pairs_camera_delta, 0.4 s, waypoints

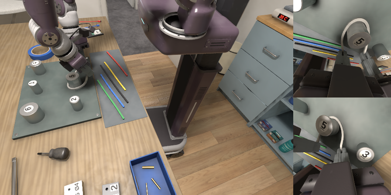R -285 -146 685, 6 84 54, -88 -22 42, 4. L -234 -104 629, 19 34 92, -71 -60 37, 4. Base. Camera 1317, 6 -64 -76

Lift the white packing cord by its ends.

R: position x=-1 y=+5 z=+6 rotation rx=-5.7 ry=-6.6 rz=-2.4 grip=-4 | L: position x=-20 y=-9 z=+13 rotation rx=+1.3 ry=-5.2 rz=-17.3 grip=-4 | base forward=+1 left=-1 turn_left=+0.0
